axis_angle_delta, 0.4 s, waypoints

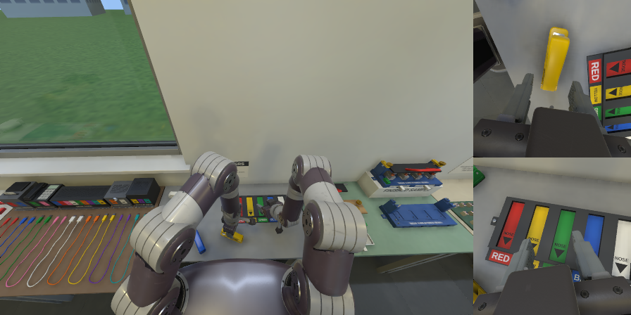R 444 -163 114, 66 26 -71, 37 -93 1, 56. L 321 8 104, 1 0 -100, 92 -38 1, 52. Base. Camera 24 -3 891, 71 -2 -70, -3 -100 0

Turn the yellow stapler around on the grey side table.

right position: -8.3 2.9 -5.6; rotation: 0.02 -0.02 1.00 43.2
left position: 0.0 -0.2 0.0; rotation: 0.34 0.92 -0.20 0.1
base: 0.0 0.0 0.0
